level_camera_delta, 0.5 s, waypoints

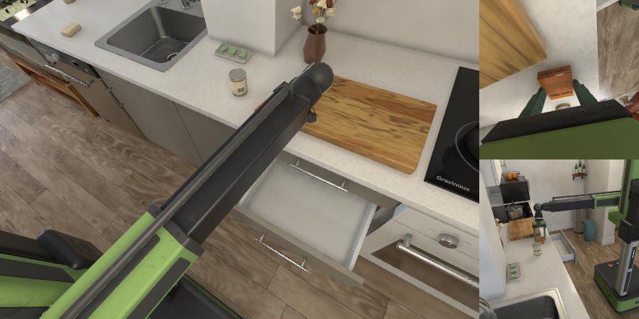R 35 612 560, -40 82 41, -71 0 -71, 63. Camera 1544, -10 85 52, 99 11 0

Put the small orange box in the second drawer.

R501461500500500500490
